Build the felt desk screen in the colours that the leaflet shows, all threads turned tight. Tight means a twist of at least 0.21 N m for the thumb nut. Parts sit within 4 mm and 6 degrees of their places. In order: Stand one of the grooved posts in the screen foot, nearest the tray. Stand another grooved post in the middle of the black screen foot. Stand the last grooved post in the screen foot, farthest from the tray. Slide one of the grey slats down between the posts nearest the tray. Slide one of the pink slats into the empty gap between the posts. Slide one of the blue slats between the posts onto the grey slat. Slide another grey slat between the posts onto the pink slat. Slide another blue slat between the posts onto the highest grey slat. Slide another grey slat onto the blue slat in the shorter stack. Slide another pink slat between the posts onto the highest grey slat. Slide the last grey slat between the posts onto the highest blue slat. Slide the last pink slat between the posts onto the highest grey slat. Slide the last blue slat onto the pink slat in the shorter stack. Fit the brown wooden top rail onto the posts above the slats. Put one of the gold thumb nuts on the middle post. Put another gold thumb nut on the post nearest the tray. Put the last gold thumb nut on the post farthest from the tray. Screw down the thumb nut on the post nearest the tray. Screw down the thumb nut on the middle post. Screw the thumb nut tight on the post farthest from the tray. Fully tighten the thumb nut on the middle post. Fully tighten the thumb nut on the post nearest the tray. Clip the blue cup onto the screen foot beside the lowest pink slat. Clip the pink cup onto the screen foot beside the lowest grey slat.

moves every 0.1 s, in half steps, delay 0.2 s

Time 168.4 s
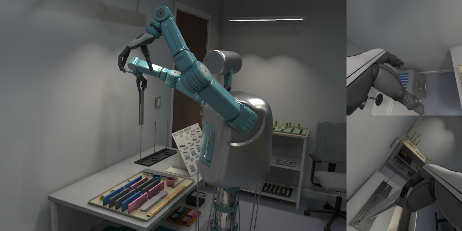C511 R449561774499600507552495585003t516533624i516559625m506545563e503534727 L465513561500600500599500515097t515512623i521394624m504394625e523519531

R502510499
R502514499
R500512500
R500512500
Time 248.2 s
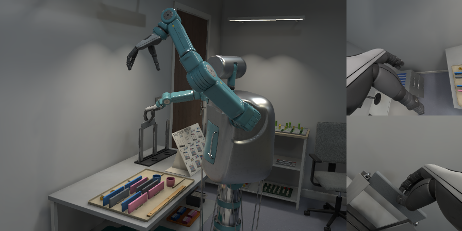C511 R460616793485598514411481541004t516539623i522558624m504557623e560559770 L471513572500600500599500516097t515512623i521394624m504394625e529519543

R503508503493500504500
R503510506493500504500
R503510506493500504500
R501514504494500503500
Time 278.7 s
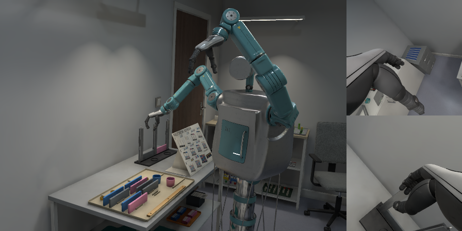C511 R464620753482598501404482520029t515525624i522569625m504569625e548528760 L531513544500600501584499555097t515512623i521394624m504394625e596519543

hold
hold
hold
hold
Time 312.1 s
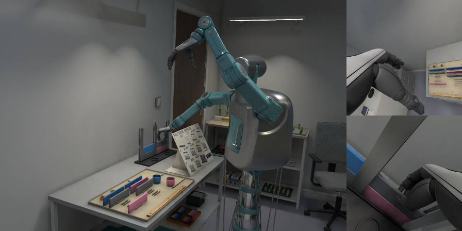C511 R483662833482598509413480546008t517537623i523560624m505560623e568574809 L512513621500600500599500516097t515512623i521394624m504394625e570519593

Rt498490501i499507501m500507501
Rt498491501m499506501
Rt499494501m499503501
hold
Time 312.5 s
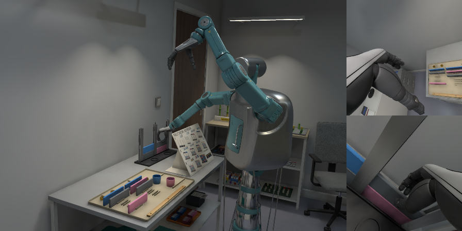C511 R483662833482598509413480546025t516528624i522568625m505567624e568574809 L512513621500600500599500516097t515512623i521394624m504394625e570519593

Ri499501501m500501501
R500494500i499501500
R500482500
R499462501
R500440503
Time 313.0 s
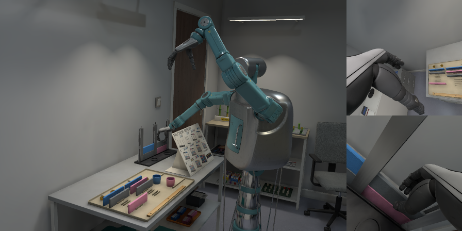C511 R483662833482598509413480546030t515524624i521569625m504569625e568573810 L512513621500600500599500516097t515512623i521394624m504394625e570519593

R501422501
R501408499
R500400497
R500398500
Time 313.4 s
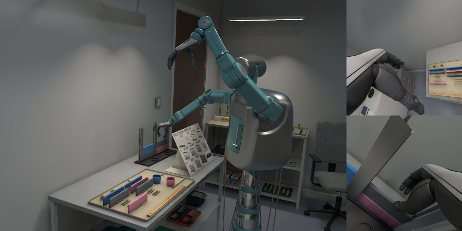C511 R483645833482598509413480546030t515524624i521569625m504569625e576567814 L512513621500600500599500516097t515512623i521394624m504394625e570519593

R500398500
R500398500
R500398500
R500398500
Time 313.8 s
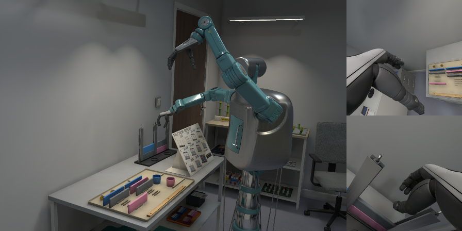C511 R483626833482598509413480546030t515524624i521569625m504569625e584564817 L512513621500600500599500516097t515512623i521394624m504394625e570519593

R500398500
R500398500
R499404501
R497412500
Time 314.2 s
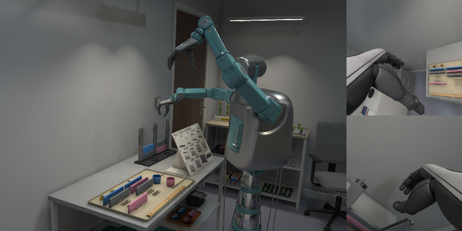C511 R483604833482598509413480546030t515524624i521569625m504569625e586563817 L512513621500600500599500516097t515512623i521394624m504394625e570519593

R499432499
R500452500
R500474500
R500490500
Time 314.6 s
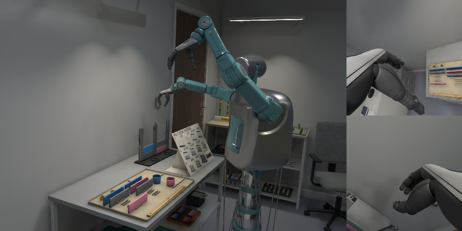C511 R483586833482598509413480546030t515524624i521569625m504569625e584561816 L512513621500600500599500516097t515512623i521394624m504394625e570519593

hold
hold
B502502500
B509508500
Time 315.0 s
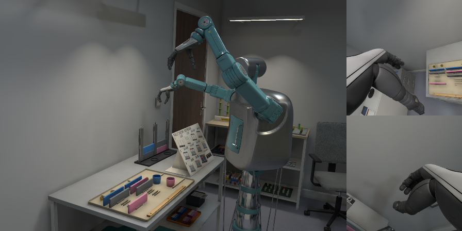C511 R483585833482598509413480546030t515524624i521569625m504569625e583560816 L512513621500600500599500516097t515512623i521394624m504394625e570519593

B519516500
B528524500
B536531499
B542536499
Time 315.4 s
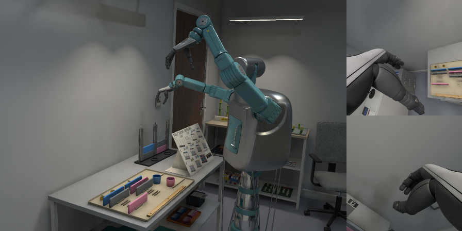C511 R475585824482598509413480546030t515524624i521569625m504569625e577561809 L504513612500600500599500516097t515512623i521394624m504394625e563519585

B545539499
B547540500
B547540500
B545538499
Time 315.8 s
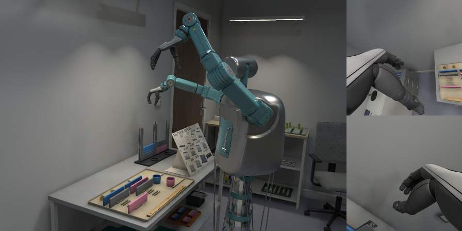C511 R458585803482598509414480546030t515524624i521569625m504569625e561561789 L487513592500600500599500516097t515512623i521394624m504394625e546519565

B540535499
B534529500
B526522500
B517514500
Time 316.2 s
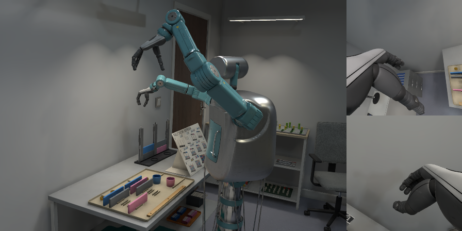C511 R443585786482598509414480546030t515524624i521569625m504569625e545561771 L471513574500600500599499516097t515512623i521394624m504394625e531519547

B507507500
hold
hold
hold
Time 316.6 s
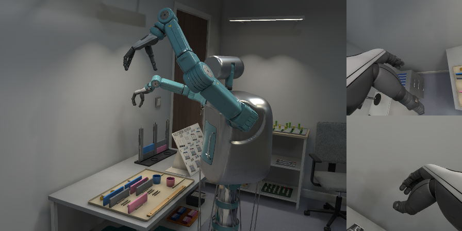C511 R441585783482598509414480546030t515524624i521569625m504569625e541560766 L469513571500600500599500516097t515512623i521394624m504394625e527519543

hold
hold
hold
hold
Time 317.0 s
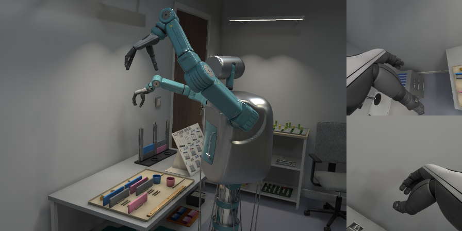C511 R441585784482598509414480546030t515524624i521569625m504569625e542561767 L469513572500600500599500516097t515512623i521394624m504394625e527519543

hold
hold
R500504500 L499504499
R500514500e499516499 L500514500e500512497
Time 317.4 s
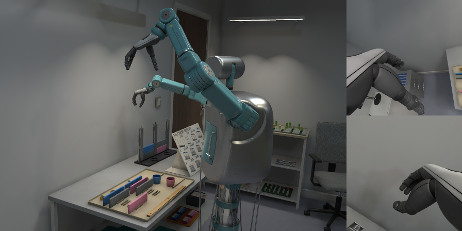C511 R441585784482598509414480546030t515524624i521569625m504569625e542561767 L469513572500600500599500516097t515512623i521394624m504394625e527519543

R500530500e497534500 L497530500e500526497
R497546500e497546500 L496546499e497542494
R497554500e499548501 L497554500e494548489
R500556500e501546501 L500556500e494550486
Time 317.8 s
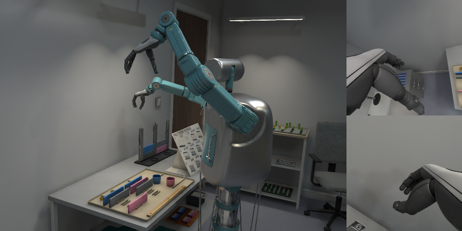C511 R441591784482598509414480546030t515524624i521569625m504569625e541566767 L469519571500600500599500516097t515512623i521394624m504394625e527525542

R500546500e500542500 L501544501e497540492
R500538500e499540501 L500538500e499536496
R500536500e500538500 L500536500e499534496
R503530500e500536500 L503530500e499530499
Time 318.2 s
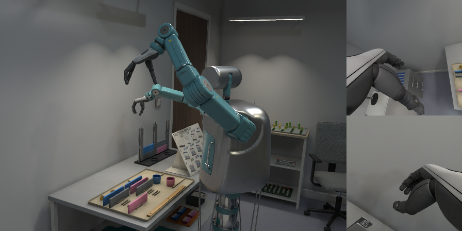C511 R441601783482598509414480546030t515524624i521569625m504569625e541576767 L469529572500600500599500516097t515512623i521394624m504394625e526534539

R503514500e500526500 L504514501e501518504
Re497510500 L504502501
Re500498500
hold
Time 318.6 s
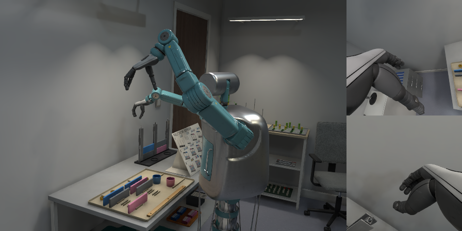C511 R441605784482598509414480546030t515524624i521569625m504569625e541581767 L469533572500600500599500516097t515512623i521394624m504394625e526538539

hold
R501508487t500502500m500498500
R502516472499500499500t500505500i500496500m500495500
R505526449t500505500
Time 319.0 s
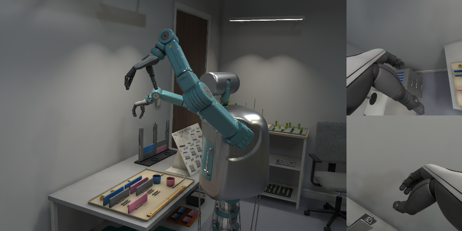C511 R441606783482598509414480546029t515525624i521569625m504569625e542581767 L469533572500600500599500516097t515512623i521394624m504394625e526538539

R504536429499500496500
R505544414499500496500t500503499i500499500
R507550404497500494500t501510498i500495499m500496499
R507552401497498494500t500501500i500499500m500499500
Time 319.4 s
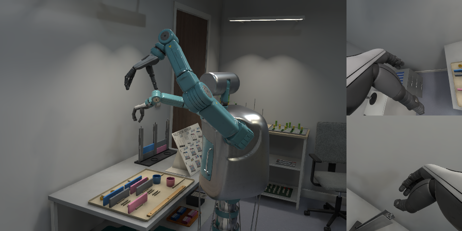C511 R442613769484598508413482546020t515530624i521565625m504564625e542581767 L469533572500600500599500516097t515512623i521394624m504394625e526538539

R507552401497498494500t500506499i500496499m500497499
R507552401t499495501i500501501m500502500
R507550401499500496500
R507550401497500494500
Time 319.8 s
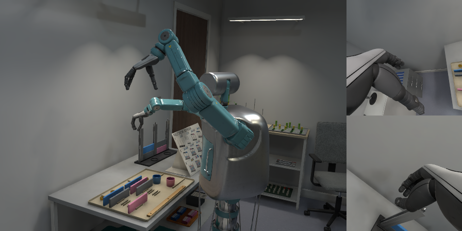C511 R444625745487599506412486546014t515533624i521563625m504563625e538583766 L469533572500600500599500516097t515512623i521394624m504394625e526538539

R507550401497500494500
R507550401497498494500
R507550401497498494500e439514471
R507550401
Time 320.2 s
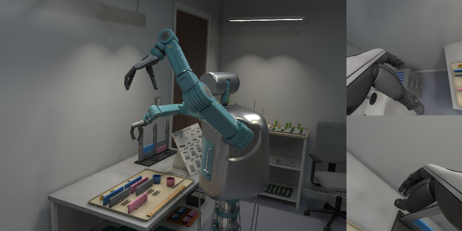C511 R445634726491599505412490546019t515530624i521564626m504564625e527587762 L469533572500600500599500516097t515512623i521394624m504394625e526538539

R505548402499500496500
R508552402497500494500
R508552402497500494500
R507550401
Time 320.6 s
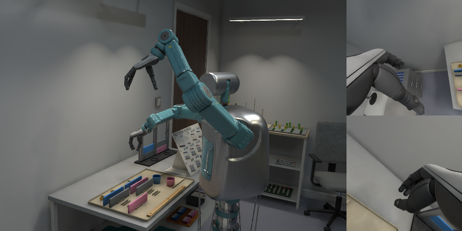C511 R447646702495600503411494546019t515530624i521564626m504564625e512591753 L469533572500600500599500516097t515512623i521394624m504394625e526538539

R507550401499498496500
R505552402497498494500e446534429
R507550404497500494500e450532425
R507546409497500497500e460532426
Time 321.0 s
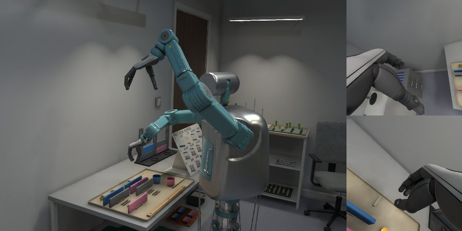C511 R449657681498600501411498546019t515530624i521564626m504564625e500599739 L469533572500600500599500516097t515512623i521394624m504394625e526538539

R505544419497500497500e470532433
R503538448
R502532477
R500518494
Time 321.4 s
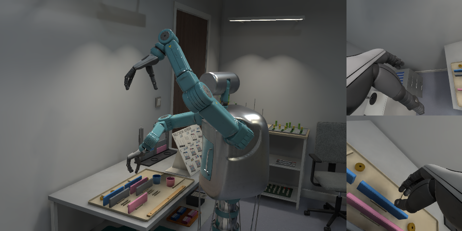C511 R450666667500600500411500546019t515530624i521564626m504564625e493606725 L469533571500600500599500516097t515512623i521394624m504394625e526538539

R500506500
hold
hold
R500512500500498500500
R500526500
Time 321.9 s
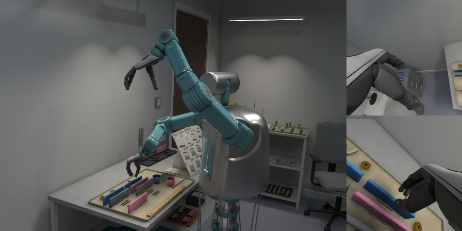C511 R450668666500600500411500546019t515530624i521564626m504564625e493607724 L469533572500600500599500516097t515512623i521394624m504394625e526538539

R500534500
R500534500
R501530499
R500526500
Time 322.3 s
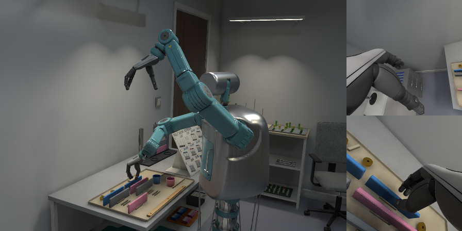C511 R450675666500600500411500545019t515530624i521564626m504564625e494610724 L469533572500600500599500516097t515512623i521394624m504394625e526538539

R500516500
hold
hold
hold
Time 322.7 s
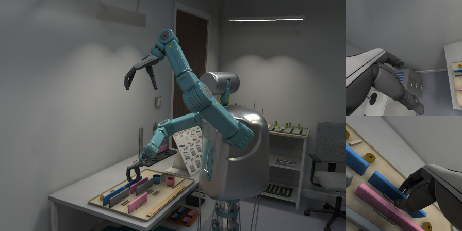C511 R450678666500600500411500545019t515530624i521564626m504564625e494612723 L469533572500600500599500516097t515512623i521394624m504394625e526538539

Rt501509499i500492498m500492497
Rt502514497i501492498
Rt502514496i500492497m500492496
Rt502514495i500492497m501492496
Rt502515494
Rt501516493i500492497
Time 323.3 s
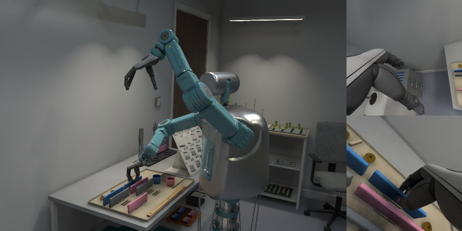C511 R450678666500600500411500545005t516538623i522558624m504558622e494612723 L469533572500600500599500516097t515512623i521394624m504394625e526538539

hold
hold
hold
R500486500
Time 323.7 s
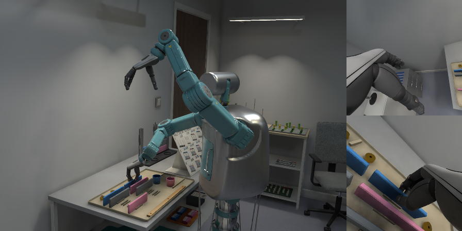C511 R450677666500600500411500545004t517539622i523557624m505557622e494612723 L469533572500600500599500516097t515512623i521394624m504394625e526538539

R500466500e493480504
R500440500e490468510
R500418500e490462513
R501400499e490456510
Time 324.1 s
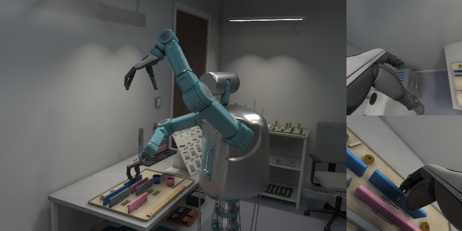C511 R450671667500600500411500545004t517539622i523558624m505557622e493608724 L469533572500600500599500516097t515512623i521394624m504394625e526538539

R500392500e490452510
R500396500e490454504
R500408500e492458503
R499430499
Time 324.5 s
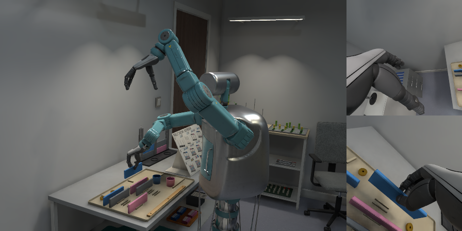C511 R450649667500600500411500545004t517539622i523558624m505557622e491599726 L469533572500600500599500516097t515512623i521394624m504394625e526538539

R500456500
R500480500
hold
hold
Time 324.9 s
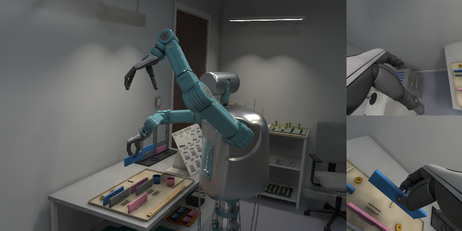C511 R450638666500600500411500545004t517539622i523558624m505557622e490594726 L469533572500600500599500516097t515512623i521394624m504394625e526538539

R500500500
B499499500
B494492501
B485482502
B479475502
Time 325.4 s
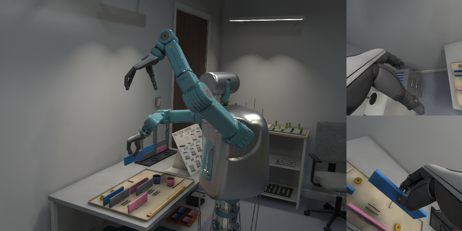C511 R450638667500600500411500545004t517539622i523558624m505557622e491594727 L470533572500600500599499516097t515512623i521394624m504394625e527538540

B480476502
B487485501
hold
hold
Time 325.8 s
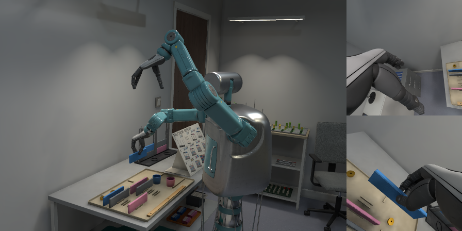C511 R457638678500600500410500545004t517539622i523558624m505557622e497594738 L477532584500600500599500516097t515512623i521394624m504394625e534538551

R499500496
hold
hold
hold
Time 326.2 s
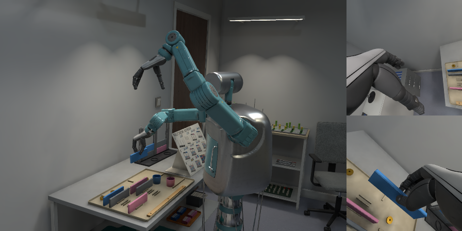C511 R456638677500600500410500545004t517539622i523558624m505557622e497594737 L477533582500600500599500516097t515512623i521394624m504394625e533538550

hold
hold
hold
R503496514
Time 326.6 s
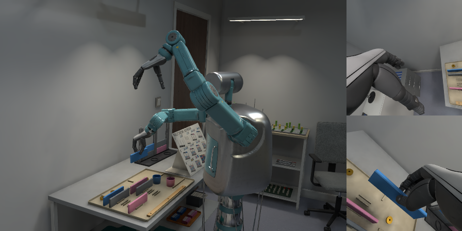C511 R457638677500600500410500545004t517539622i523558624m505557622e497594737 L477533582500600500599500516097t515512623i521394624m504394625e533538550

R506492528
R512486551
R517482572501500499500
R521476590
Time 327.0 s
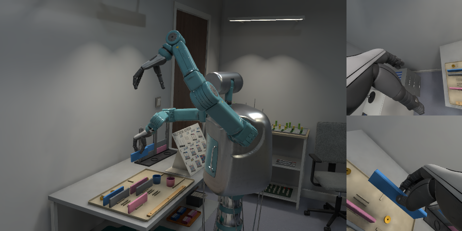C511 R458636683500600500410500545004t517539622i523558624m505557622e500593743 L477533582500600500599500516097t515512623i521394624m504394625e533538550

R521472599503500497500
R523472603
R523472603
R521472602501498499500
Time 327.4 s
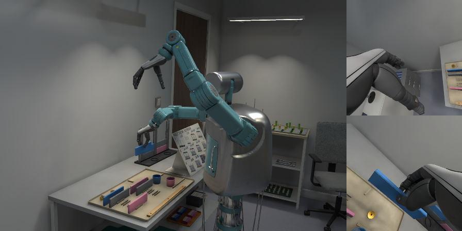C511 R462631704501600501410500545004t517539622i523558624m505557622e513589759 L477533583500600500599500516097t515512623i521394624m504394625e533538550

R521472602
R520472603503500500500
R520472603
R520472603503500497500
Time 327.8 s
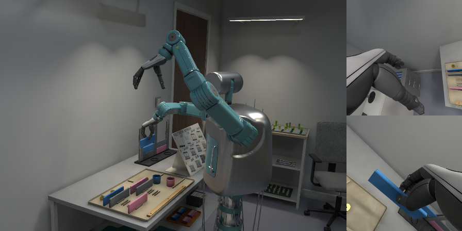C511 R467626723502600502410500544004t517539622i523558624m505557622e532585773 L477533583500600500599500516097t515512623i521394624m504394625e533538550

R518472604
R517472603
R517472603e575492515
R517472603503500500500
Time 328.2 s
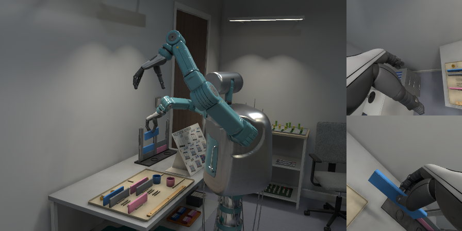C511 R471619748503600503410501544004t517539622i523558624m505557622e551580779 L477533583500600500599500516097t515512623i521394624m504394625e533538550

R517472603
R517472603
R517472603501500499500
R517474603
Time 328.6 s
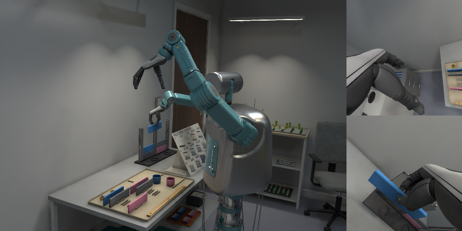C511 R475613770503600504410501544004t517539622i523558624m505557622e564579780 L477533583500600500599500516097t515512623i521394624m504394625e533538550

R518478604503500500500e523506500
R516480604503500500500
R514484606
R514490606504500499500
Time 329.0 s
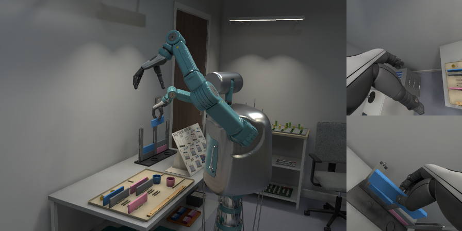C511 R478608789503600505410501543004t517539622i523558624m505557622e569580780 L477533583500600500599500516097t515512623i521394624m504394625e534538550

R514494606
R514496606504498499500
R513498607
R510504596
